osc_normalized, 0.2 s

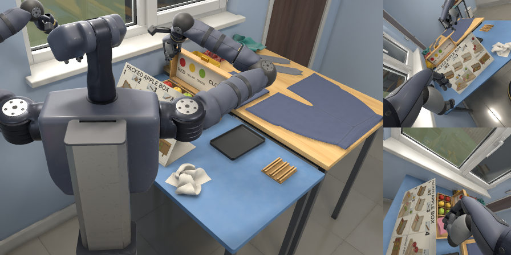R 504 -203 396, 0 0 -100, 98 21 0, 0, tips 21 44 80, 17 48 124, 6 44 74, -10 41 66, -23 38 59. L 503 152 404, 0 0 -100, -47 88 0, 28, tips 15 -25 124, 24 -68 126, 7 -68 125, -10 -40 66, -21 -39 60. Base. Camera -788 -102 1061, 79 -13 -60, -11 -99 7

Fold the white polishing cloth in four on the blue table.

[0.000, 0.000, 0.000, 0.000, 0.000, 0.000, 1.00, 0.000, 0.000, 0.000, 0.000, 0.000, 0.000, 0.000, 0.000, 0.000, 0.000, 0.000, 0.000, 0.000, 0.000, 0.000, 0.000, 0.000, 0.000, 0.000, 0.000, 0.000, 0.42, 0.000, 0.000, 0.000, 0.000, 0.000, 0.000, 0.000, 0.000, 0.000, 0.000, 0.000, 0.000, 0.000, 0.000, 0.000, -0.326, 0.000, -0.001]
